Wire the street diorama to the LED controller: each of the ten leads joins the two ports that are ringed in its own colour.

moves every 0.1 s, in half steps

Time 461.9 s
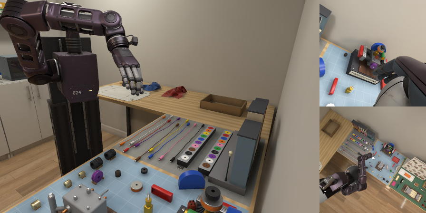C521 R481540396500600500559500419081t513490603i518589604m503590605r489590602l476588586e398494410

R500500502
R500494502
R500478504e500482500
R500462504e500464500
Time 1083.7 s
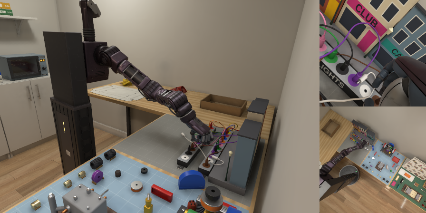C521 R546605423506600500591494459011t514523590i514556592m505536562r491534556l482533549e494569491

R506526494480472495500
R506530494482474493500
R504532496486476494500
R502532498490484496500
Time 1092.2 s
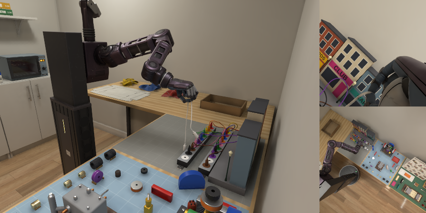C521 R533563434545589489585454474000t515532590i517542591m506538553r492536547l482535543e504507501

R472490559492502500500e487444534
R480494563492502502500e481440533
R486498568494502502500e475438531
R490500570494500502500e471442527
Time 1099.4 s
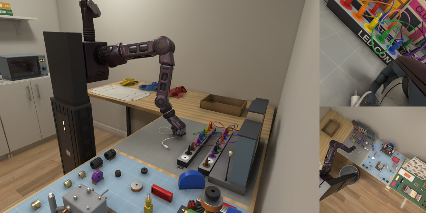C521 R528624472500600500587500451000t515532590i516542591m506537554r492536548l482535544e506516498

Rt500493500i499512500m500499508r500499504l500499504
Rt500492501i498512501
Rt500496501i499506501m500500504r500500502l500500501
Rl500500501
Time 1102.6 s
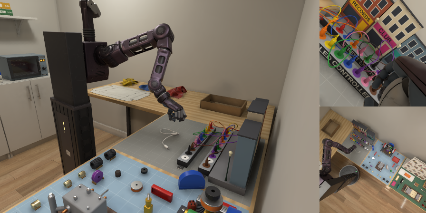C521 R524598460511598484587483455009t515524591i515554591m506537562r492534556l482533550e505503509

R503478474482496503500e515520536
R503476474482496503500e515526540
R503474476482494503500e517534545
R505474478480492505500e516542549
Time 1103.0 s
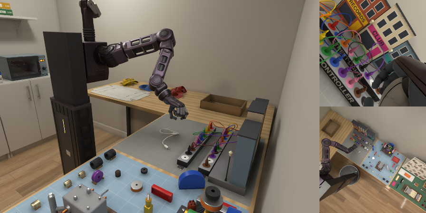C521 R525592454509595472590480461009t515524591i515554591m506537562r492534556l482533550e508508518

R505476480478490507500e516550551
R507478482478490509500e514558550
R508480486480488509500e512566552
R510484490480488511500e507576546
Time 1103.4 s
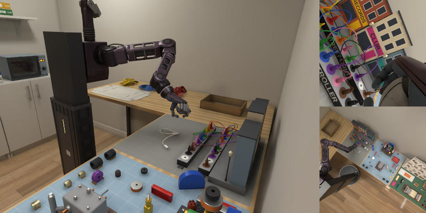C521 R527588450505591458594481472009t515524591i515554591m506537562r492534556l482533550e511520529

R510488492480488511500e503586544
R508494494480490513500
R508502498482490513500e491602536
R504510498484490515500e483626533
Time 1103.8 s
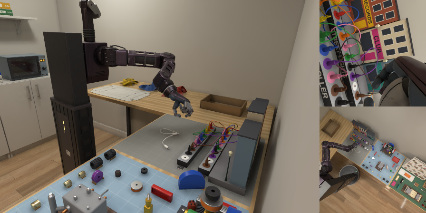C521 R529587448500584446597488481009t515524591i515554591m506537562r492534556l482533550e511538538

R500522498485492518500e473624521
R494530498485494520500e466616509
R486536496487494522500e456618501
R476542491487496524500e446618488
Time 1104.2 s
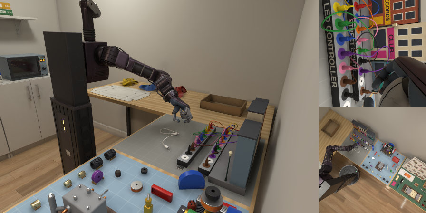C521 R527594447490578438599501487009t515524591i515554591m506537562r492534556l482533550e504563541

R468548485487498524500e439612478
R459552481489500524500e431604470
R451552476489502526500e423600462
R449548470487500522500e417590453
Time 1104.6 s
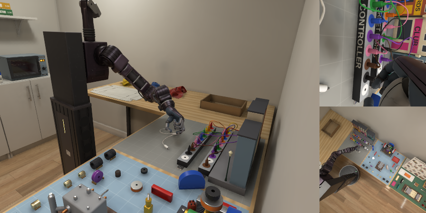C521 R519604443478570432598517486009t515524591i515554591m506537562r492534556l482533550e489586535

R455540469488496516500e414580447
R467534473490488508500e408568443
R483528479492478500500e404558439
R496522490494468492500e404546439
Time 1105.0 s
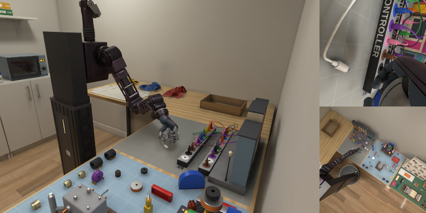C521 R512612437482563425598521495009t515524591i515554591m506537562r492534556l482533550e470601523

R504518502498462488500e408534441
R508512512504460488500e416522447
R507508520506462488500e426512450
R503508524508464488500e431508456
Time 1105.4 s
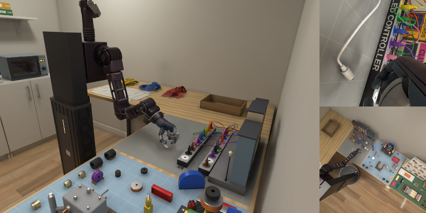C521 R514615439508566425597513522009t515524591i515554591m506537562r492534556l482533550e451607512

R499506524508468488500e437504460
R495504524510472490500e443500462
R493502524510474492500e451496466
R491502522510478494500e455494471
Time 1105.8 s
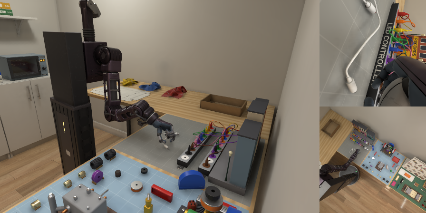C521 R514616444527570434591505542009t515524591i515554591m506537562r492534556l482533550e439607505

R489500518508482496500e463492475
R490500516508486498500e469494479
R492500514506488498500e475494483
R494500512504492498500e482496487
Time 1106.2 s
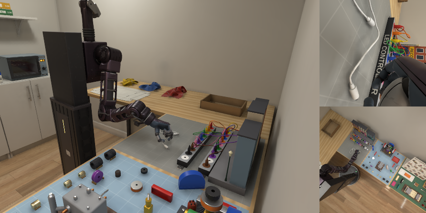C521 R512617447534572440586501551009t515524591i515554591m506537562r492534556l482533550e432606500

R494500508502494498500
hold
hold
hold
R500504502
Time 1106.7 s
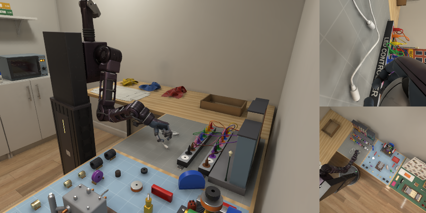C521 R512617447536573441585500552009t515524591i515554591m506537562r492534556l482533550e430605500

R500512500
R500524500
R502532498
R502528500
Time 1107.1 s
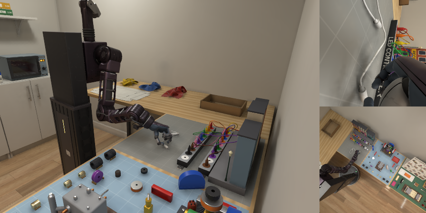C521 R512622447536573441585500552009t515524591i515554591m506537562r492534556l482533550e429606500

R500522502
R498516502
R500510502
R500506502
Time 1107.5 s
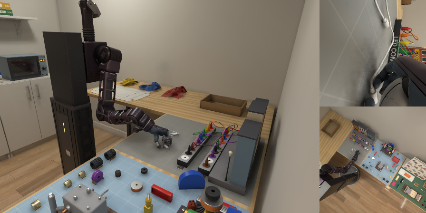C521 R512625447536572441585500552008t514525590i515554591m506537562r492534556l482533550e429606501

R500506502500498500500t501500500
hold
hold
Rt501504501i500496501
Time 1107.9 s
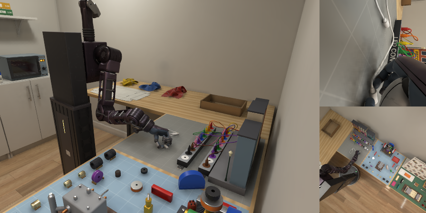C521 R512625447537572442585500553009t514525590i515554591m506537562r492534556l482533550e429606501

hold
Ri501496500
Ri501495500
Rt501502500i501495500
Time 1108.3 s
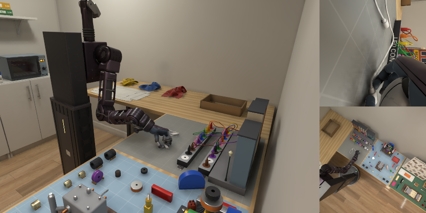C521 R512625447537572442585499553004t514528591i515552592m506537562r492534556l482533550e429606501

Ri501495500
Rt501498500i500498500
R498506500t501502498i501496498r500500499l500500499
Rt501506496i501493496m500500497r500500497l500500498
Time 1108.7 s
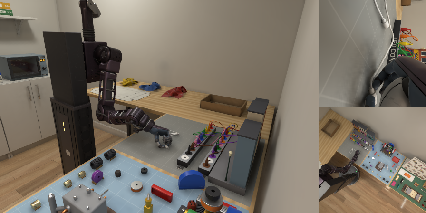C521 R512625447537572442585499553003t514528590i515550591m506537562r492534555l482533550e429606501

Rt502509495i502490495
Ri502491496l501500498
Rm500500497r500500498l501500498
R498502502r500500498
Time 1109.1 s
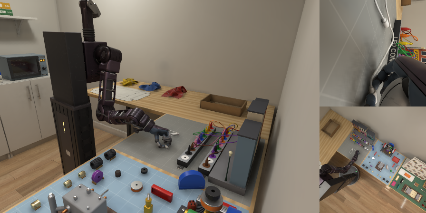C521 R512625447537572442585499553002t515529589i516550591m506537558r492534552l483533547e429606501

R498500502m500500497r500500498l500500498
R498498502t501509496i501491496m500500497r499500498l500500498
R498492502
R498486502t501507497i501492496m500500498r500500498l500500498
